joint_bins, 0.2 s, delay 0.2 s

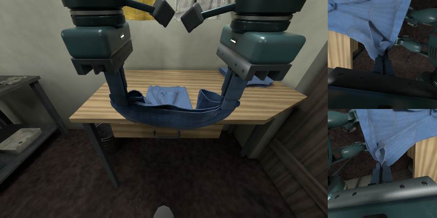R joints 144 37 -101 112 -47 95 163, 322 -123 1012, 9 -1 -100, 100 -1 9, 5. L joints 142 30 -99 107 -47 93 164, 328 82 1017, 8 -1 -100, -100 1 -8, 4. Torso joints 193. Base. Head 0 35. Camera 117 0 1138, 82 0 -57, 0 -100 0

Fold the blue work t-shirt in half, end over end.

131 125 131 118 132 135 126 16 131 126 131 119 132 136 125 0 128 128 128 128 128 128
